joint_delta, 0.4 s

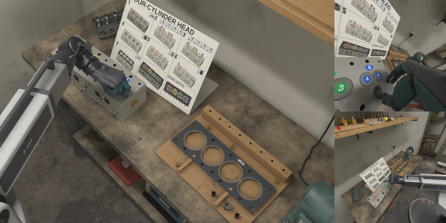R joints -44 86 99 -43 -86 84, 563 318 127, 1 -13 -99, 78 -62 9, 33, tips 15 24 122, 24 71 123, 6 72 123, -9 31 78, -18 32 71. Torso joints 708. Base. Camera 266 -555 1274, 29 51 -81, 87 -50 0

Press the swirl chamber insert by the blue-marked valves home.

R500500500500500501501t500500500i500501500m500500500r500500499l500500501
